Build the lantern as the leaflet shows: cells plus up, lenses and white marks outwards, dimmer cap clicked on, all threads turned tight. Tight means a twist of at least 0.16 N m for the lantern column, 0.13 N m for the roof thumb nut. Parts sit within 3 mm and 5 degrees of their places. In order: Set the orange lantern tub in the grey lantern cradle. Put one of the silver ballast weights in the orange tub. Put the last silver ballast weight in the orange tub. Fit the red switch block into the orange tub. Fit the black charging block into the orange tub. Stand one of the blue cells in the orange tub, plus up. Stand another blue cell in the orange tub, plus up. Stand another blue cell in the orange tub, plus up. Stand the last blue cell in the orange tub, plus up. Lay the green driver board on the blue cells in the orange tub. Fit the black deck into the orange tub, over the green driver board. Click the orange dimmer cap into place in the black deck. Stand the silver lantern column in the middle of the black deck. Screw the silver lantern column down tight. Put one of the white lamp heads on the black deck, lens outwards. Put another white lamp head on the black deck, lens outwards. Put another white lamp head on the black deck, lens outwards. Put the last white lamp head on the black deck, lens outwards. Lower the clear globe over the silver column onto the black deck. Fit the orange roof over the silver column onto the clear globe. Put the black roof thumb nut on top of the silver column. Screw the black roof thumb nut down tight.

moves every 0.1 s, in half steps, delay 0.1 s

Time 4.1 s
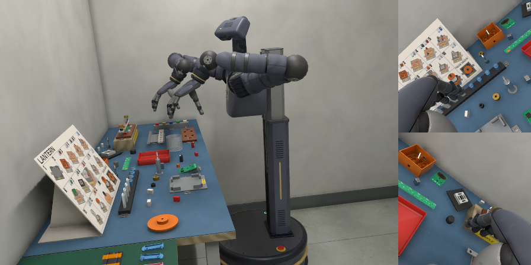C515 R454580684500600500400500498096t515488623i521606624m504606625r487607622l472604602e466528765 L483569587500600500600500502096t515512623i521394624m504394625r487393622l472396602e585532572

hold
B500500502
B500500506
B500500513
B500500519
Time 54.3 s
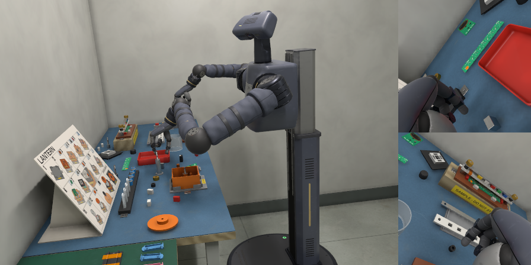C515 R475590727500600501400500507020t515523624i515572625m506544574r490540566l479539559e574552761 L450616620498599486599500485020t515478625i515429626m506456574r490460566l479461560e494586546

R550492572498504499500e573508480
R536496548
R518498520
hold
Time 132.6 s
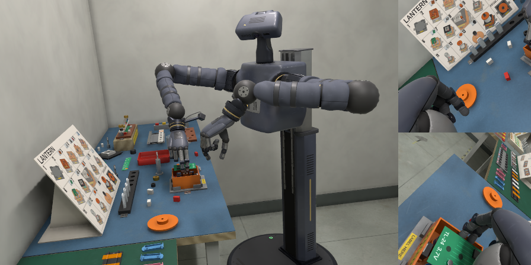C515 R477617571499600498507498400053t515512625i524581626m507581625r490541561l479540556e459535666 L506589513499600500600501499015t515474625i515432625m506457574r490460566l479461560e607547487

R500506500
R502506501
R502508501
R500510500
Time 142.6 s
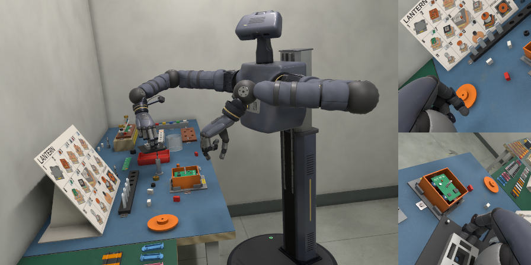C515 R446603605500600500547500412046t514515624i524576625m507577625r490543556l478542551e462547697 L506589513499600500600501499015t515474625i515432625m506457574r490460566l479461560e607547487

R562502434500438500500e475502410
R562504434500438500500e481504407
R560506436500438500500
R560506436500438500500
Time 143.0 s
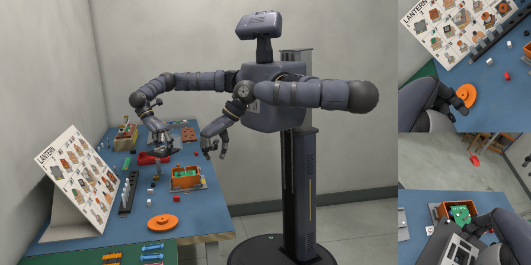C515 R459604591500600500582500443046t514515624i524576625m507577625r490543556l478542551e457548677 L506589513499600500600501499015t515474625i515432625m506457574r490460566l479461560e607547487

R560506436500438500500
R562508437500438500500e507508390
R559512437500440500500e516506386
R551516446500448500500t503522496e520508403
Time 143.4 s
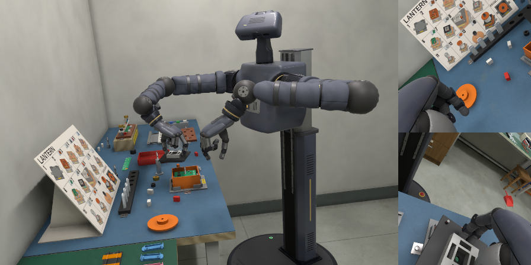C515 R472606577500600500599500487046t513515624i524576625m507577625r490543556l478542551e459551653 L506589513499600500600501499015t515474625i515432625m506457574r490460566l479461560e607547487

R539520459500458500500
R521522478500474500500
R509522492500490500500
R502516501
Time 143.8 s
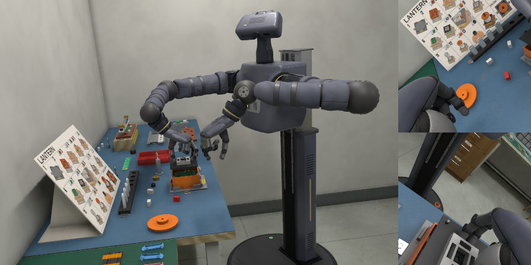C515 R477611571500600500600500508047t515515624i524576625m507577625r490543556l478542551e462554642 L506589513499600500600501499015t515474625i515432625m506457574r490460566l479461560e607547487

R499506502499500502500
hold
hold
hold
hold
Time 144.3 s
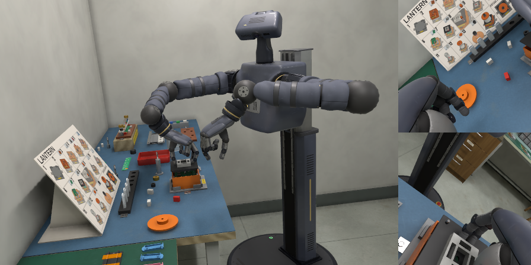C515 R477612571500600500600500508047t515515624i524576625m507577625r490543556l478542551e462554642 L506589513499600500600501499015t515474625i515432625m506457574r490460566l479461560e607547487

R502498501
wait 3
R500502500
R502506501498498499500
R503510503498498496500
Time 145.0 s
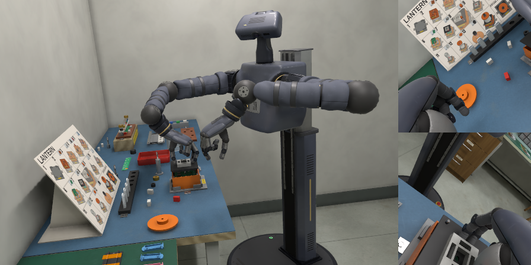C515 R478612571500600499600500508047t515515624i524576625m507577625r490543556l478542551e462554642 L506589513499600500600501499015t515474625i515432625m506457574r490460566l479461560e607547487

R502508501
R500506500
R501504498
R503504500
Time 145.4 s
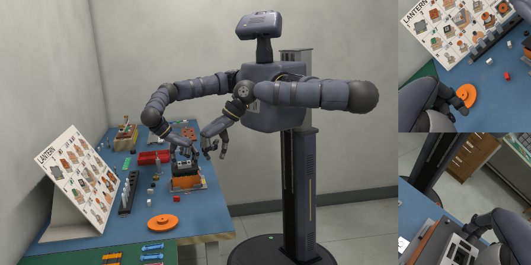C515 R478614571501600499600499509047t515515624i524576625m507577625r490543556l478542551e462556642 L506589513499600500600501499015t515474625i515432625m506457574r490460566l479461560e607547487

R502506501
R499508502
R500510500
R500510500
